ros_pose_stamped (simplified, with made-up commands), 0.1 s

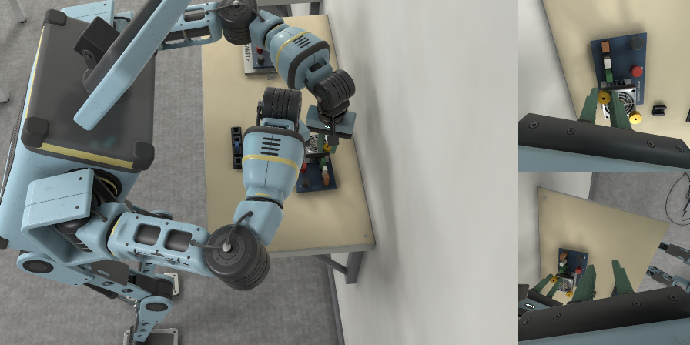R 467 -113 182, 1 0 -100, -89 -45 -1, 29. L 594 22 72, 0 0 -100, -94 33 0, 20. Base. Camera 386 -881 1272, 2 57 -82, 100 -8 -3
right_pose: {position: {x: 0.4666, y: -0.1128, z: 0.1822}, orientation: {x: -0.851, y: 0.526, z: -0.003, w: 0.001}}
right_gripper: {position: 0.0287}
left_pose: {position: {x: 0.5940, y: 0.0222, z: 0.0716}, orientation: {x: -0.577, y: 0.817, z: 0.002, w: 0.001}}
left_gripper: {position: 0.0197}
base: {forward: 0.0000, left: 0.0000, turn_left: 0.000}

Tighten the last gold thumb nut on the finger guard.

right_pose: {position: {x: 0.4668, y: -0.1128, z: 0.1820}, orientation: {x: -0.850, y: 0.526, z: -0.003, w: 0.000}}
left_pose: {position: {x: 0.5942, y: 0.0221, z: 0.0706}, orientation: {x: -0.380, y: 0.925, z: 0.002, w: 0.001}}
left_gripper: {position: 0.0000}
base: {forward: 0.0000, left: 0.0001, turn_left: 0.000}
